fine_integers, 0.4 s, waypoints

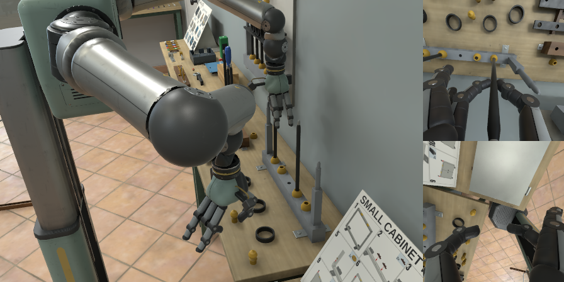R 316 -296 999, 0 0 -100, -93 -37 0, 44, tips 0 -32 129, 23 96 135, 0 30 131, -23 102 129. L 596 189 1021, 0 -1 -100, 0 100 -1, 4, tips 0 12 144, 23 -77 145, 0 -10 146, -23 -77 145. Base. Camera 178 -1009 1618, 14 87 -48, 98 -20 -8
31589,-29613,99858,-26007,17597,65,4365,0,-3182,12904,2303,9626,13461,0,2953,13091,-2303,10220,12933,59551,18891,102138,42,-31386,114,435,0,1235,14408,2303,-7747,14503,0,-971,14601,-2303,-7738,14497,0,0,0

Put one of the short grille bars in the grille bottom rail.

31565,-29611,99868,-26005,17595,57,4405,0,-3198,12949,2303,10027,13072,0,3012,13066,-2303,10180,12986,59415,18920,99312,47,-31390,143,0,0,-1650,12623,2303,-7714,14517,0,3221,11504,-2303,-7720,14489,14,-11,-3
